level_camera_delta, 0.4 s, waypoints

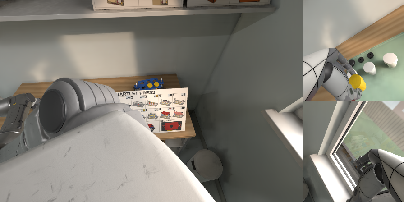R 545 110 -15, 0 100 0, 84 0 54, 104, tips 9 -10 133, 25 112 135, 7 113 135, -11 113 131. L -690 683 435, -1 100 -1, 32 0 -95, 21, tips 14 -23 134, 17 -74 135, 7 -48 74, -11 -43 65. Base. Head 58 53. Camera 789, 0 80 60, 100 0 0

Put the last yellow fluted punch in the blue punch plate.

R500500501500500500500r500500500 L582485532500536499485t501485497i501513497m500500495r500499496 B500500500
